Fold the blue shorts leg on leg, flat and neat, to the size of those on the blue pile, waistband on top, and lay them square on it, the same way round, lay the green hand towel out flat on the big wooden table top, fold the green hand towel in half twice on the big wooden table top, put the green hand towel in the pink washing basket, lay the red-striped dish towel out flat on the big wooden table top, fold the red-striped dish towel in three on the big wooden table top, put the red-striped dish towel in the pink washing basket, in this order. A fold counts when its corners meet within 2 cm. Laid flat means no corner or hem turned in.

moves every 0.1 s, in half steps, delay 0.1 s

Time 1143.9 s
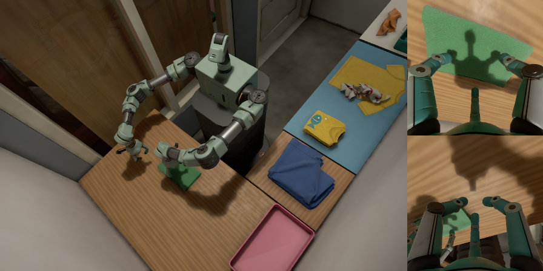C562 R353825392500600500516500599033t500476647i521512647m479512647e361769462 L404837374500600500599500515096t500557647i549472647m452472647e464750353

R500496500500508500500 L499530506500480500500
R500496502500508500500 L497532506500482500500
R500496502500508500500 L499530508500484502500
L499524506500488502500
R502496500500504500500 L501516504500490502500
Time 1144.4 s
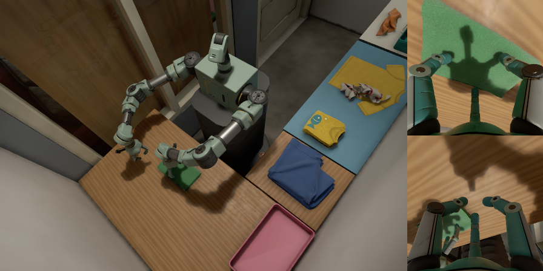C562 R353825392500600500522500598033t500476647i521512647m479512647e361769462 L403844375500600500596500529096t500557647i549472647m452472647e462754354

R504496501
L502502500
hold
hold
hold
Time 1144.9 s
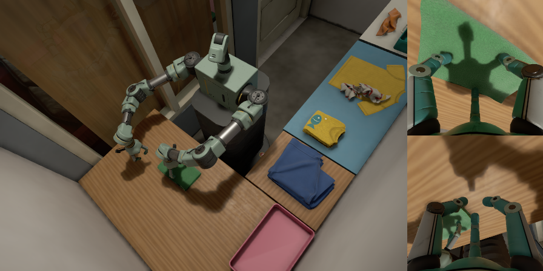C562 R353825392500600500523500597033t500476647i521512647m479512647e361769462 L402846376500600500595501532096t500557647i549472647m452472647e462755355

hold
L504498501
hold
L504500501
L504502501
L504504501
L504504501
L502504500
L502504500
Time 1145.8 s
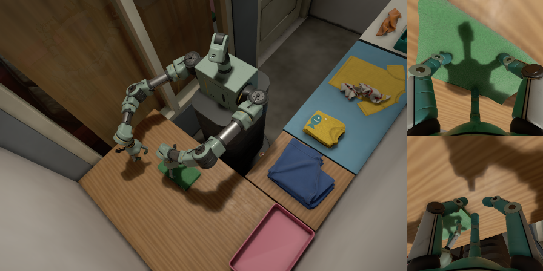C562 R353825392500600500523500597033t500476647i521512647m479512647e361769462 L402847376500600500595501532096t500557647i549472647m452472647e462756355

hold
L504502501
L504504501
L504504501
L504504501
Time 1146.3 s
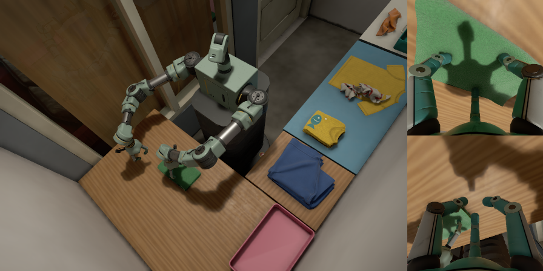C562 R353825392500600500523500597033t500476647i521512647m479512647e361769462 L402848376500600500595501532097t500557647i549472647m451472647e462757355

L504504501m499500500
L504506501500500498500
L504506501i501499500
L504506501
L504508501
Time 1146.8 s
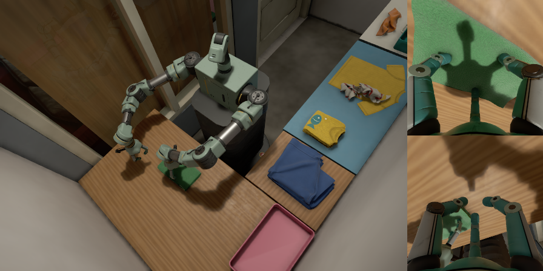C562 R353825392500600500523500597033t500476647i521512647m479512647e361769462 L402849376500600500595500532097t500556647i549472647m451472647e462757355

L504508501i501500500m499500500
L502498500t500501500
Li501500500
hold
Li501499499
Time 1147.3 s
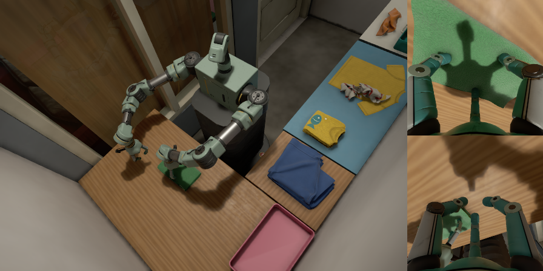C562 R353825392500600500523500597033t500476647i521512647m479512647e361769462 L402849376500600500595500532097t500557647i549472647m451472647e461757355

Lm499499500
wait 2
L504502501
L504506501
L504508501i501499501
hold
L504508501
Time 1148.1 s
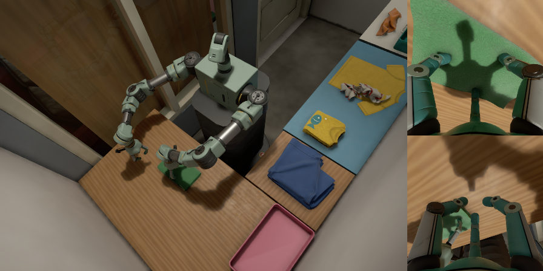C562 R353825392500600500523500597033t500476647i521512647m479512647e361769462 L402850376500600500595500532097t500557647i549472646m451472646e461758355

L504508501502500500500
Lm499498500
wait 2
Lm498498500
L508508499500504500500
L513508496500506498500i502499501
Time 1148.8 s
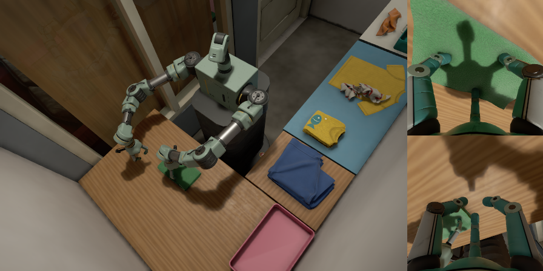C562 R353825392500600500523500597033t500476647i521512647m479512647e361769462 L402850376500600500595500532097t500557647i549472646m451472646e462758355

L517508493500510498500
L520510491500512498500
L522510490500516500500m498499501
L524510490500518500500i500502500
L526510488500518498500i499503500m497500501
